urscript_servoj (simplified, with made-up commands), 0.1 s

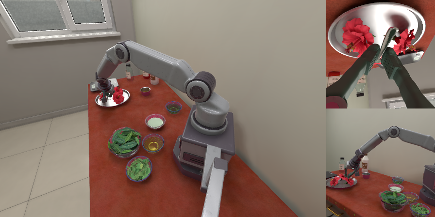R joints 8 72 61 -52 29 -69, 613 -173 857, 38 -44 -82, 92 28 28, 5. Camera 30 380 1318, 28 -73 -62, -94 -35 0
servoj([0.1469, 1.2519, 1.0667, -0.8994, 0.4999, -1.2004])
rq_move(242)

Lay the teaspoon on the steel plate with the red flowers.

servoj([0.1468, 1.3241, 0.9589, -0.8916, 0.5243, -1.1624])
rq_move(249)
